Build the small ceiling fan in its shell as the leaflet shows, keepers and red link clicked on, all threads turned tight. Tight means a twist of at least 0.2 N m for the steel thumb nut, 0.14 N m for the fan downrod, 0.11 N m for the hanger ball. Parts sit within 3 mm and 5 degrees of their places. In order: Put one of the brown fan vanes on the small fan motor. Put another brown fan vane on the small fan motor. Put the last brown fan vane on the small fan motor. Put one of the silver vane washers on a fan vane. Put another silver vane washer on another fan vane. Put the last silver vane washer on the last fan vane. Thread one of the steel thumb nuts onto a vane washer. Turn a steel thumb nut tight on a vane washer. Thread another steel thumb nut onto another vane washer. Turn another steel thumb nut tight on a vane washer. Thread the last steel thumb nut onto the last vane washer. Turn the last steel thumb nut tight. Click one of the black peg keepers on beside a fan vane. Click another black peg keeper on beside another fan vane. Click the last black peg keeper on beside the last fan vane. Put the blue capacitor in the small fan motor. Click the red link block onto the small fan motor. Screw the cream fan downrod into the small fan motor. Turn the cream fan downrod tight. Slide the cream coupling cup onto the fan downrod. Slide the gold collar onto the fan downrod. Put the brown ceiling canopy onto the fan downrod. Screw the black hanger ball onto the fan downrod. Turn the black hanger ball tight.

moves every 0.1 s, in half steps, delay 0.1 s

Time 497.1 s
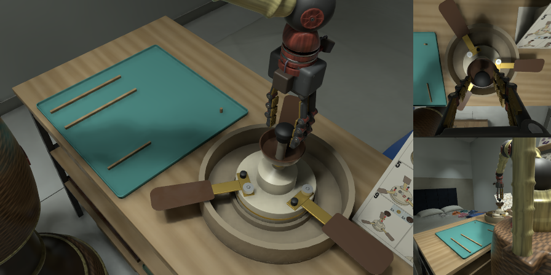C548 R537659397500600500569500428060e435561399

R496484500
R496464500
R496440500
R496424500
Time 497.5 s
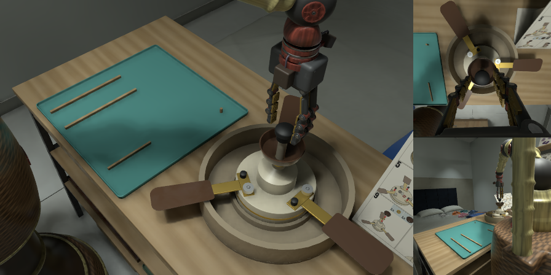C548 R537654397500600500569500428060e434560399

R496416500
R497416501
R496430500
R496448500
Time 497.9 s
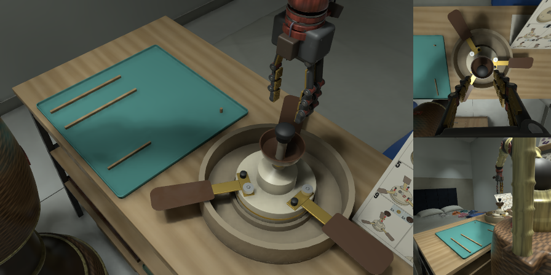C548 R537638397500600500569500428060e432555399

R496470500
hold
hold
hold
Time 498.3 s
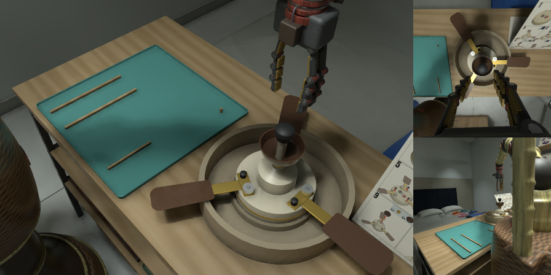C548 R537634397500600500569500428060e431554399

R496494500
hold
hold
hold
hold
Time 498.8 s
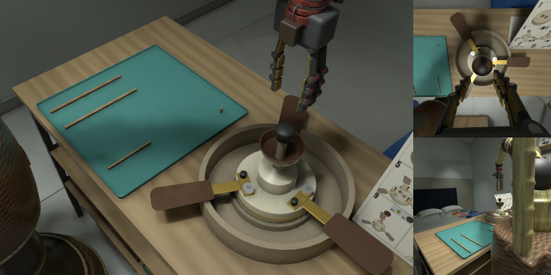C548 R537633397500600500569500428060e431554399

hold
hold
hold
hold
